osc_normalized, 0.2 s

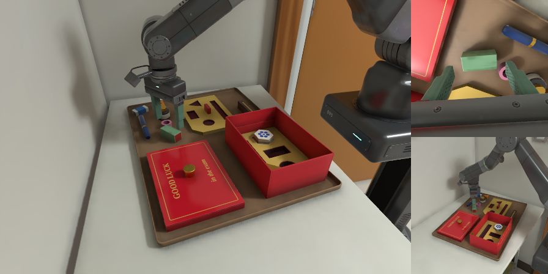R 669 -78 68, 0 0 -100, 63 -77 0, 76. Base. Camera 670 538 433, -14 -81 -58, -98 18 -2

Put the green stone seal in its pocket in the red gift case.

[-0.006, 0.000, -0.110, 0.000, 0.001, -0.007, -0.24, 0.000, 0.000, 0.000]
